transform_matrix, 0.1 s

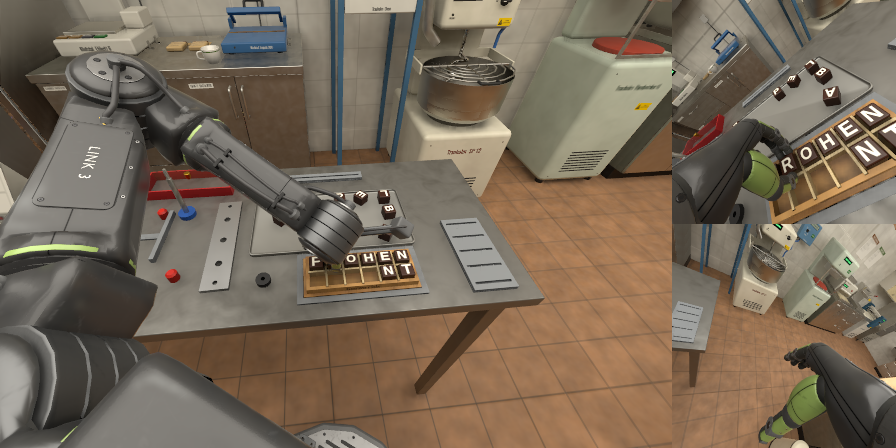R 391 -413 348, 0 0 -100, 100 0 0, 96, tips 15 -12 123, 21 106 124, 4 106 125, -13 107 122, -28 104 102. L 392 189 38, 0 0 -100, -83 -55 0, 24, tips 16 -25 124, 24 -64 125, 7 -65 125, -10 -42 57, -22 -41 53. Base. Head 27 47. Camera 93 34 491, 61 31 -73, 45 -89 0
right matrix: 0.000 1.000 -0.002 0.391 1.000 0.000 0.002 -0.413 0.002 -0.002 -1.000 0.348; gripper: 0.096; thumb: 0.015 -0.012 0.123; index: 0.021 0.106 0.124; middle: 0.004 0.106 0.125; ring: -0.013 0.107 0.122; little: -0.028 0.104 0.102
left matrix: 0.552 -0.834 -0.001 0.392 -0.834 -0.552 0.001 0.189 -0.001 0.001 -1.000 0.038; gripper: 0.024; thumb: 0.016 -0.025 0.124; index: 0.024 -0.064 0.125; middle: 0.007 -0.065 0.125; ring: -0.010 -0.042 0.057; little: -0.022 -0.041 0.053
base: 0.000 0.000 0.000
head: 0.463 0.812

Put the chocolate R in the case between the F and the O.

right matrix: 0.000 1.000 -0.003 0.391 1.000 0.000 0.003 -0.413 0.003 -0.003 -1.000 0.348
left matrix: 0.552 -0.834 -0.002 0.392 -0.834 -0.552 0.001 0.189 -0.002 0.001 -1.000 0.038; gripper: 0.027; thumb: 0.016 -0.023 0.124; index: 0.024 -0.066 0.125; middle: 0.007 -0.067 0.125; ring: -0.010 -0.042 0.058; little: -0.021 -0.040 0.053
